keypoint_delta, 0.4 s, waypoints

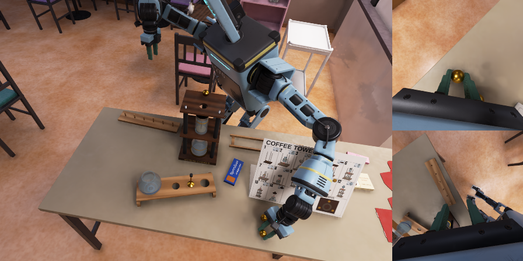R -191 604 1057, 0 100 1, 40 -1 92, 42. L 332 972 310, -40 90 -16, -38 0 92, 28. Base. Camera 993, 4 74 67, 100 -5 0

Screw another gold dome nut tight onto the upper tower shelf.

R500500500 L501479501501500494496500505
